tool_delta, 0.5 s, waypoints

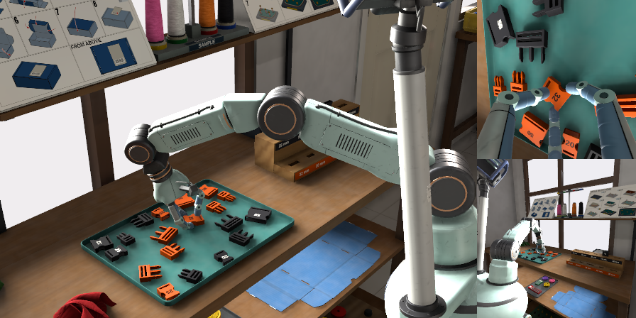R -131 856 1333, 40 91 15, -85 42 -32, 35, tips 0 -21 144, 26 10 146, -25 10 146. Base. Camera 879, 0 46 89, 100 1 0

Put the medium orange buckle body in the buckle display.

R489460480494497506485t500500501i488498497m511498497 B500500500
